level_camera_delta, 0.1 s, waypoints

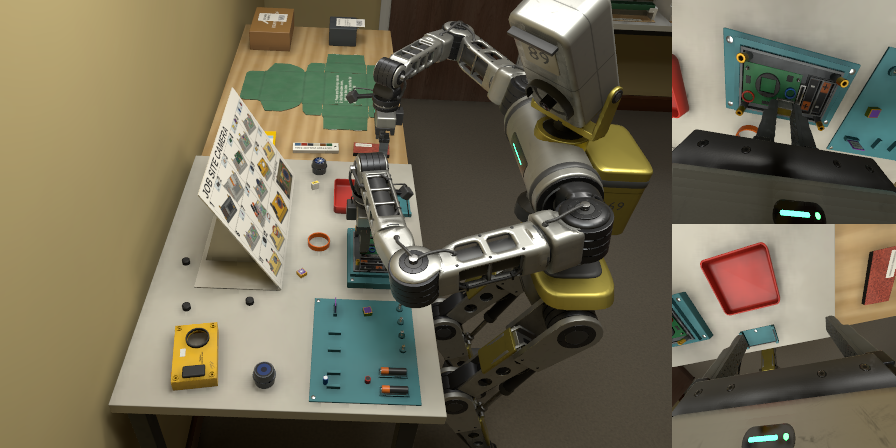R 146 818 1214, -1 100 0, 2 0 100, 110. L 98 887 933, 1 100 0, -2 0 -100, 19. Base. Camera 942, 3 67 74, 100 -4 0

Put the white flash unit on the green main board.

R500499499500501499500 L500506500501500499481 B500500500
